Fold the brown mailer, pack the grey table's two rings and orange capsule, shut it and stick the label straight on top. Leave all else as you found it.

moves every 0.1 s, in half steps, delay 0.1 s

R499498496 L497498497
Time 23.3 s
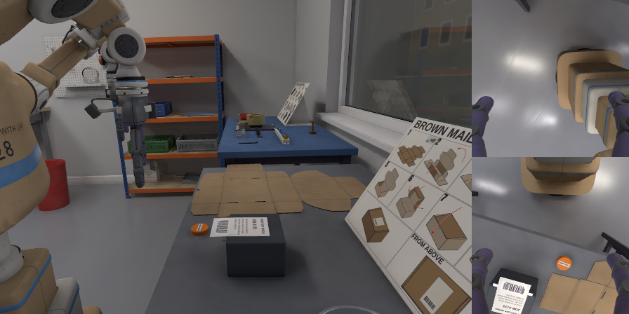C515 R450542395500600500475500597126t500426646i500574647e448467342 L412536475500600501525500403126t500575646i500426647e373464512

R499494496 L497494497
R498484499e499488502 L499482498e501486498
R498468499e497472503 L499468498e501470498
R497456497e496460501 L497456497e501460498
R499448496e494454502 L497448497e499454496
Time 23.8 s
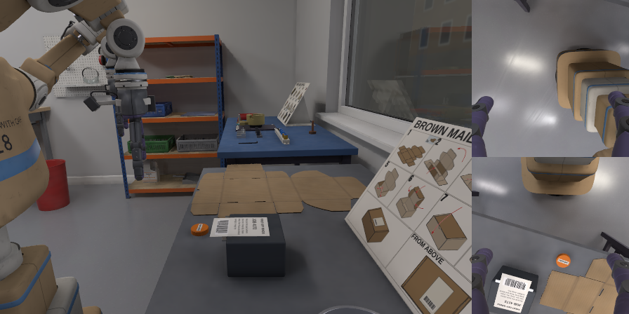C515 R450537395500600500475500597126t500426646i500574647e447463342 L412532475500600500525500403126t500575646i500426647e373460512

R499446496e494454502 L499446496e499454496
R497452497e494458502 L499450498e501456498
R498458499e497462503 L499456498e501460498
R499460498e499462502 L499460496e502462499
R497458497e499460502 L497456497e502460499
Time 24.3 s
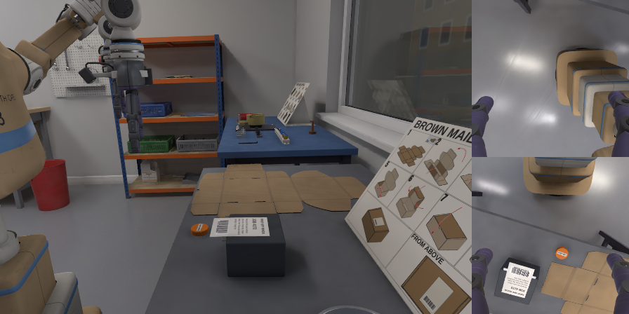C515 R450525395500600500475500597126t500426646i500574647e446451342 L412519475500600500525500403126t500575646i500426647e372448511

R497456497e498460501 L497456497e502458499
R497456497e497458503 L499454496e501458498
R499460498e499462502 L499458496e504460499
R499456498e499460502 L499456498e502458499
R497456497e499458502 L498456499e502458499
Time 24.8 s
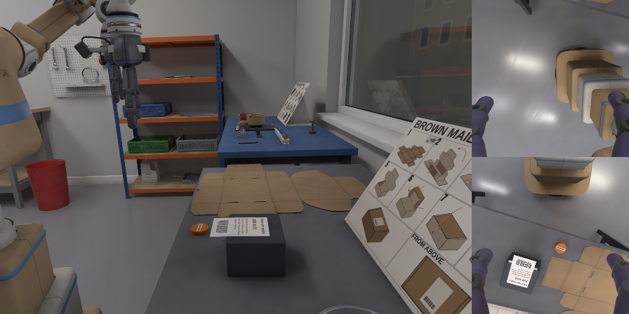C515 R450514395500600500475500597126t500426646i500574647e445440342 L412508475500600500525500403126t500575646i500426647e372437510

R497460497e501462502 L497460497e504460501
R499472496e502470501 L497472497e504468501
L499486496
hold
hold
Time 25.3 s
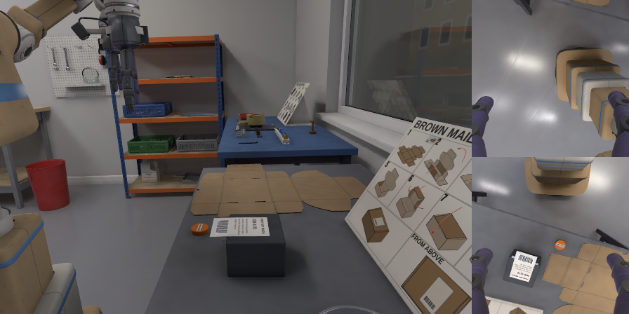C515 R450507395499600500475500597126t500426646i500574647e446432342 L412501475500600500525500403126t500575646i500426647e372428511

hold
R497496497
R497498497t500504500i500496500 L498498494500496500500t500496500i500505500
R494506500509508510500t500512500i500488500e513506480 L502508479490474503500t500488500i500512500e499496498
R490514501518516520500t500512500e524514455 L508518458479446506500t500488500i500512500e498498501
R492518500522520525500t500510499i500490499e532528447 L514522448474432510500t500490500i500511500e507514508
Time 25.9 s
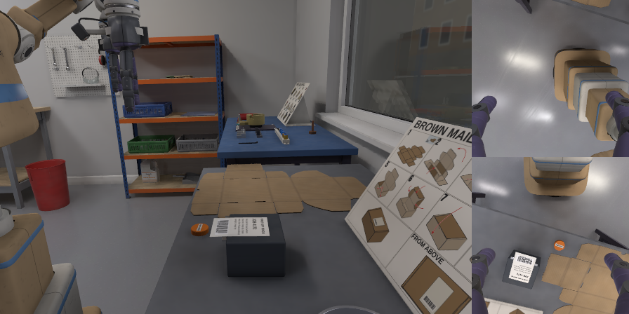C515 R449508395497600502477497597120t500431647i500568647e446432340 L412502474499600498533498406121t500569646i500432647e372428510

R494520502522520527500t500507500i500489500e537542448 L514524450472428512500t500493500i500511500e511530516
R499520502522522527500t500505500i500489500 L514524454473426516500t500495500i500511500e515542523
R498518501521522527500t500505500i500488500 L514522454473424521500t500495500i500511500
R501516498521522527500t500506500i500489500 L515520458473426522500t500494500i500511500
R503516495521526527500t500507500i500488500 L515518458474426526500t500493500i500511500
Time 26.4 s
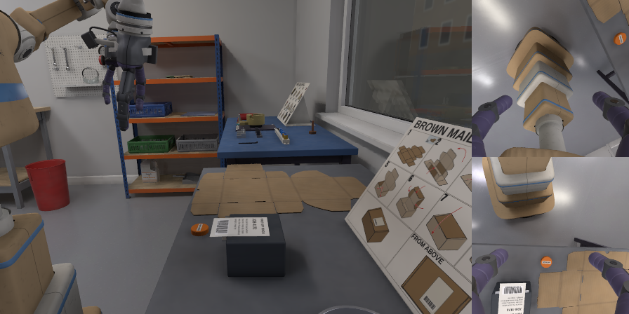C515 R448513397476594524499475597090t500444646i500551647e455443326 L416509460496596472585489448090t500556646i500450647e375435514

R506514492517526524500t500508500i500495500 L514516463475428530500t500492500i500504500
R506514492516526525500t500508500i500495500 L515514466477426534500t500492500i500505500
R507514490516526525500t500508500i500497500 L515514473476426538500t500492500i500504500
R511514486516528525500t500508500i500497500 L515512475476426540500t500492500
R513514481513528523500t500503500i500489499 L516512477477428542500t500498500i500510499e495534512
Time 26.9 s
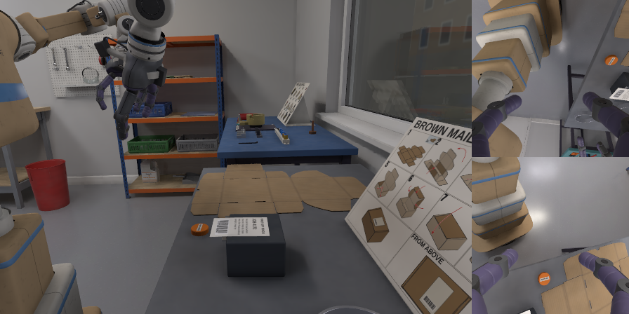C515 R450518396464581546530464588067t500456646i500540647e459458311 L421514451496585448598514516068t500544646i500460647e376447519

R515516479513528523500t500502500i500499500 L517512480478428544500t500498500i500501500
R514516477513528523500t500501500 L518512484477428549500t500498500i500499500
R515516473511530522500 L517514489477430550500
R518516470511530522500t500501500 L517514495478432552500
R518518468511530522500 L518514499477430555500
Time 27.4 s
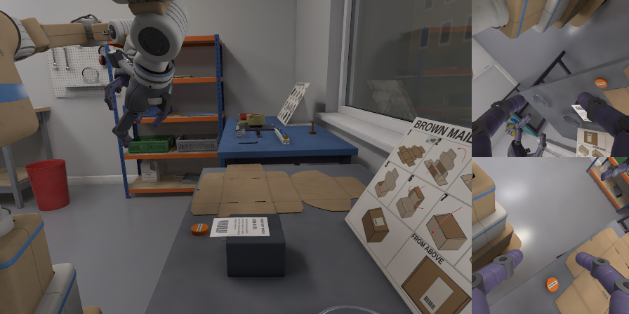C515 R454522391463567564560464572060t500461646i500537647e457471295 L426518445503572431554557562059t500539646i500463647e375456522

R518520463508530521500 L519516501475432555500
R517520459506530519500 L518518505476432559500e487528506
R517520458506530519500 L517518509476436559500e487524506
R516520456506530519500 L517520514473436558500e481526508
R517520451503530518500 L516522518474436560500
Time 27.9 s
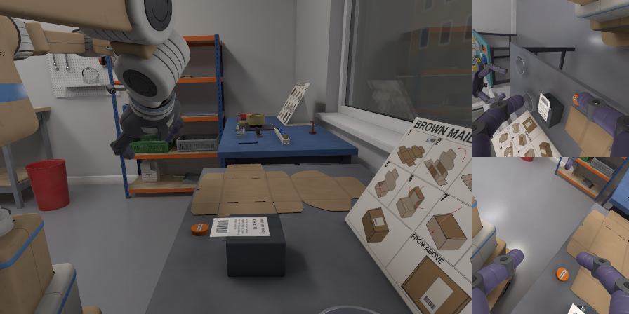C515 R460527382471556578583474549060t500461646i500538647e449481280 L432523446514560422475579556060t500539646i500462647e370465524

R514520450503530518500 L515524523472438562500
R515520445503530518500 L514526527471436563500
R513520444503530516500 L510526528472438560500
R510518443500528515500 L508528533472440560500
R509518439500528515500 L508530535470440561500
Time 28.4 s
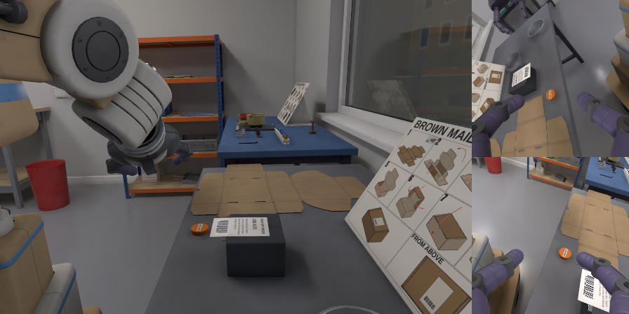C515 R465533368486550585597488523060t500461646i500538647e437484267 L437530453529552420415553503060t500539646i500462647e364472525

R509518437498528515500 L506532540468438562500
R505516440498526513500 L503530539469442557500
R503508462498518507500 L500520527479462535500
L498506509491486513500
R499498498
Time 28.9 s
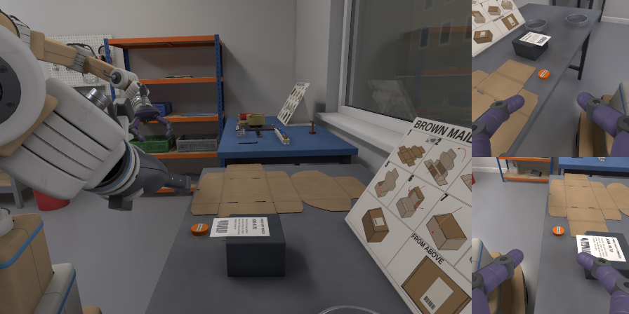C515 R467538354500551586600500500060t500461646i500538647e427482258 L439538462543550425413501451060t500539646i500462647e358476526

hold
hold
hold
R496496499 L496496499
R496496499 L496496499
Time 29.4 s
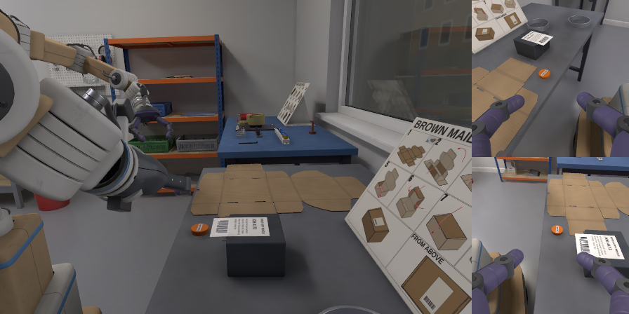C515 R468538353501551586600500499060t500461646i500538647e426482258 L439538462543550425413500450060t500539646i500462647e358476526

R496496499 L496496499
hold
hold
hold
B501504498
B504511495
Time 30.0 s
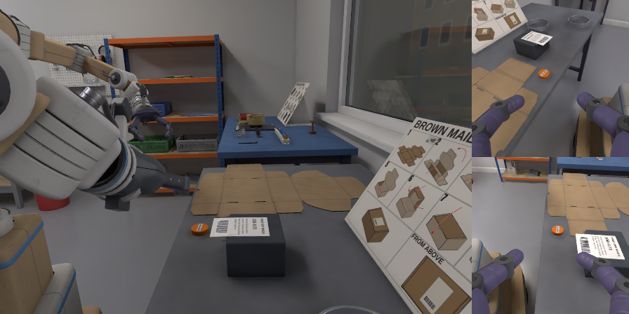C515 R467538353501551586600500499060t500461646i500538647e426482257 L439538462543550425413500450060t500539646i500462647e357476526

B508520491
R500496506500500500500 B512530487
B515538484
R497496503 B518545481
B521551478
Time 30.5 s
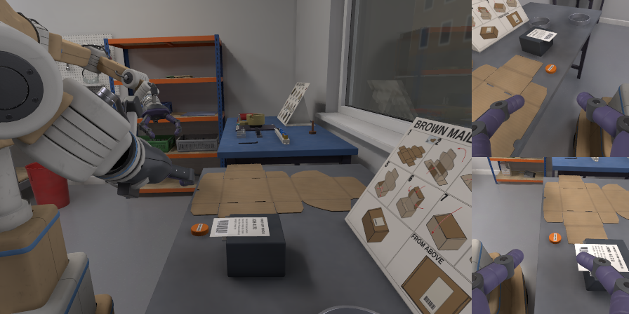C515 R468538365504551586600500495060t500461646i500538647e423482269 L444538475540550423411500454060t500539646i500462647e365476540

L498496499 B523557475
B524560474
B526563472
B526563472
B525563473
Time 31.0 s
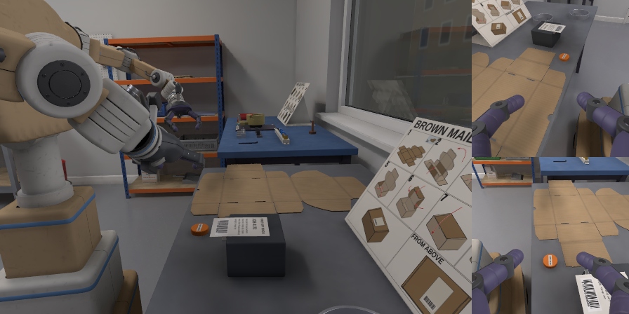C515 R471538389513551585599500485060t500461646i500538647e417482296 L458538500532550419407500463060t500539646i500462647e384476571

B525562474
B524559475
B521552477
B518546479
B516539483
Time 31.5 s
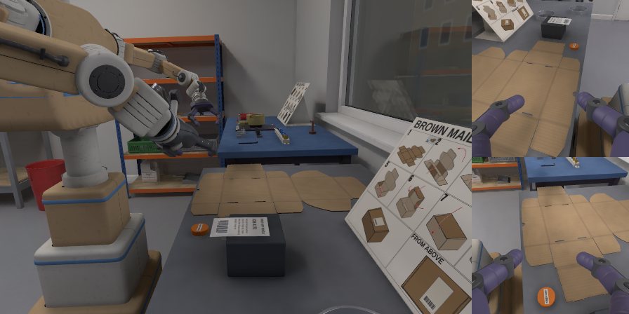C515 R476538412521551584597500476060t500461646i500538647e413482325 L473538524524549417404500472060t500539646i500462647e407476602

B512530487
B508522491
B505512495
hold
hold
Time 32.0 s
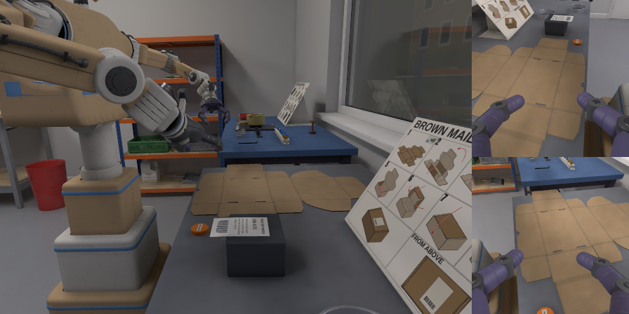C515 R478538421524551583596500472060t500461646i500538647e412481339 L480538533521549416403500476060t500539646i500462647e419476616

hold
hold
hold
hold
hold
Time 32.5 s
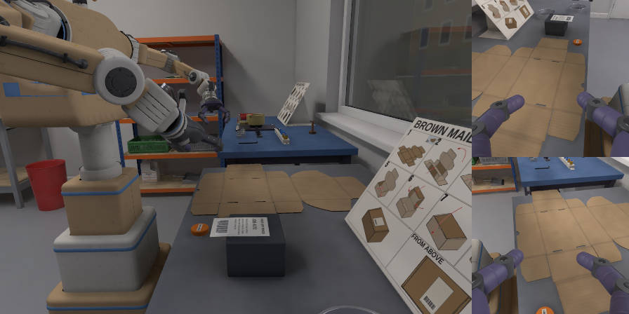C515 R478538420524551583596500472060t500461646i500538647e413482339 L480538533521550416403500476060t500539646i500462647e419476616

R475520480485502506500t500496500i500505500
R458546464472506512500t500495500
R465576465467518514500
R484602473466528512500
R494614479468532512500
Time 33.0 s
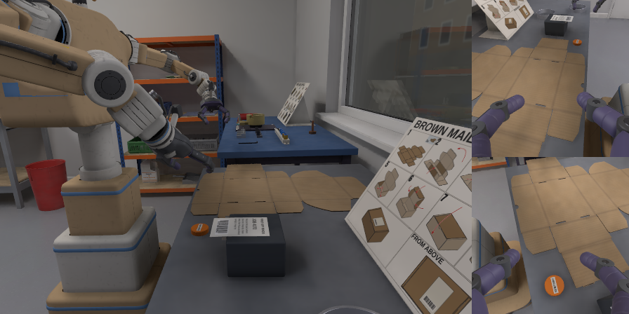C515 R472551414526567569593502464069t500457646i500542647e410481338 L480538533521550416403500476060t500539646i500462647e419476616

R496608480470532511500
R496566487479520506500
R496522495490508503500
hold
hold
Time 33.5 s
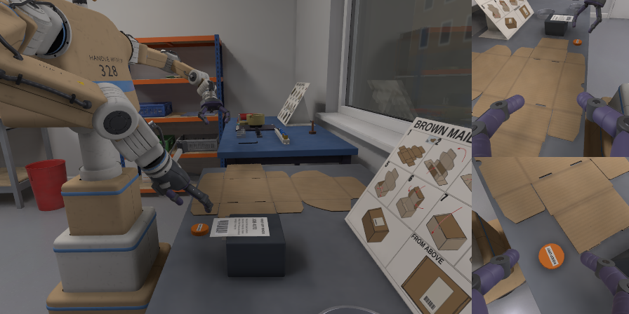C515 R472570410532580551585500447070t500456646i500543647e413488340 L480538533521550416403500476060t500539646i500462647e419476616

R498498501
hold
hold
R500498500
hold
R498498501
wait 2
R501520504500512500500t500505500i500495500
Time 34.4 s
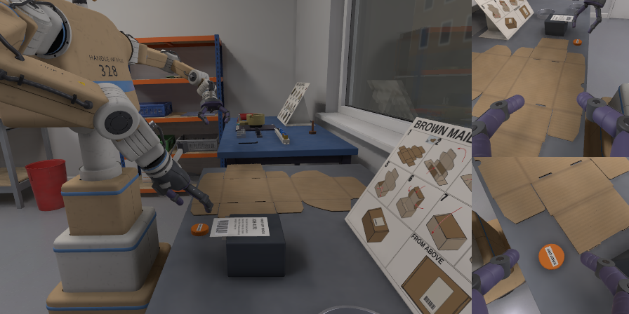C515 R472570410532580551585500447070t500456646i500543647e414488340 L480538533521550416403500476060t500539646i500462647e419476616

R504544507500522500500
R504554507499528498500t500505500i500495500
R502550506499528498500t500504499i500494499
R502552508500528500500t500510499i500486498e508538519
R502548508500526500500t500501500i500501500e510534520
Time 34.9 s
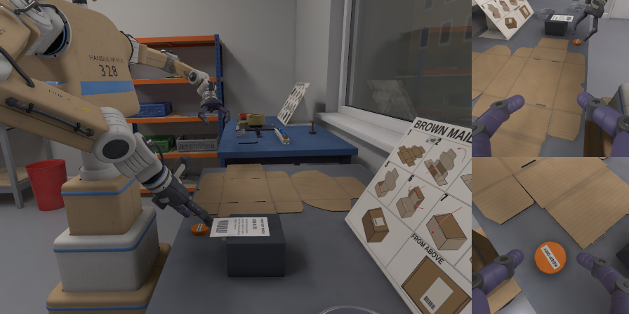C515 R474580411540580545574500433058t500462646i500537647e414495343 L480538533521550416403500476060t500539646i500462647e419476616

R501528504499516498500t500498501i500504501
hold
Rt500495500i500507501
Rt500494501i500508501
Rt500493501i500509501
Ri500510501
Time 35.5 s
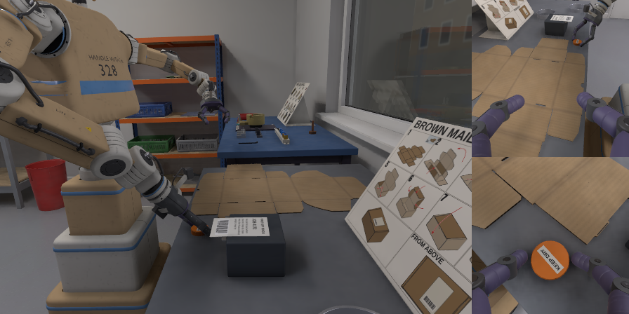C515 R475586412546579540565500424050t500466645i500532646e415499345 L480538533521549416403500476060t500539646i500462647e419476616

Rt500503501i500497502
R496506499t500511501i500490501
R496504499i500489501
Rt500503499i500495499
Rt500510497i500485496
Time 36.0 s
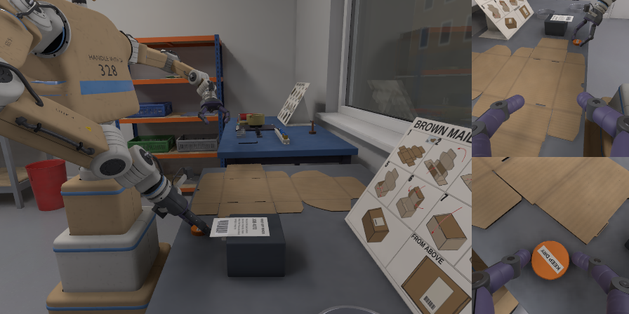C515 R474586413546579540565500424043t500471647i500530647e415499345 L480538533521549416403500476060t500539646i500462647e419476616

Rt500516495i500478493
Rt500519495i500476493
R496498495t500518495i500478493
R497476488
R496452480
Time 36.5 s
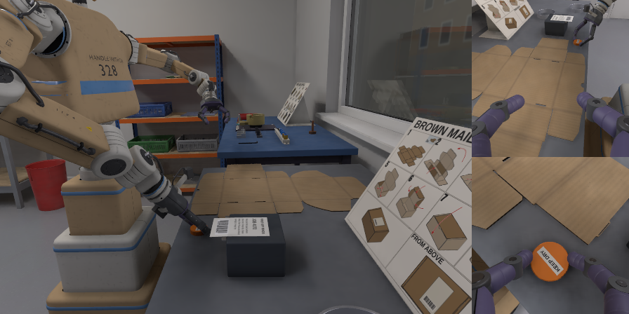C515 R474586412546580540565500424037t500473646i500526646e415499345 L480538533521549416403500476060t500539646i500462647e419476616

R494450452t500512497i500485496
R487464420t500510497i500487497
R485484400t500512497i500484496
R486500396t500508498i500490498
R490522422
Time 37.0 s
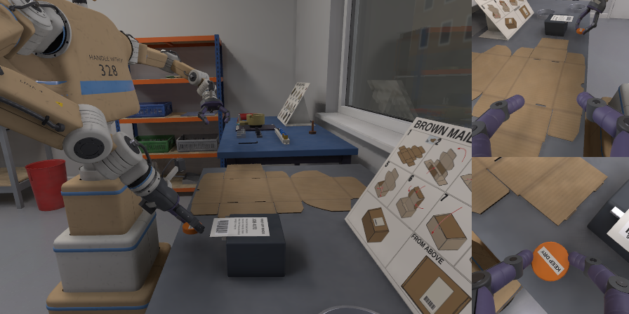C515 R472577397546580539565500424038t500473646i500527646e407487338 L480538533521549416403500476060t500539646i500462647e419476616

R493538454
R496542478
R498530494
R498516501
hold
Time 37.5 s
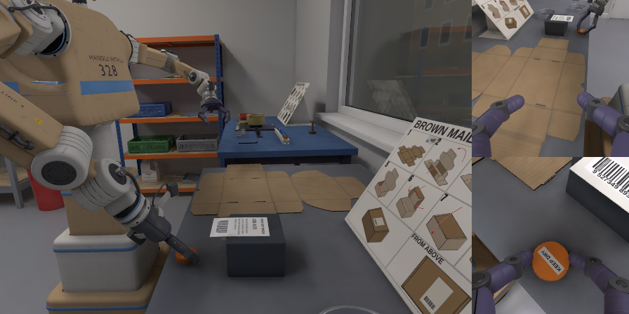C515 R471586385546580540566500425038t500473646i500528647e405488338 L480538533521550416403500476060t500539646i500462647e419476616

R496504501t500509498i500487497
Rt500511497i500484495
Rt500509498i500487497
Rt500503499i500496499
Rt500499500i500501500
Rt500496500i500503500
Rt500494500i500505500
Rt500491501i500508501
Rt500490501i500510501
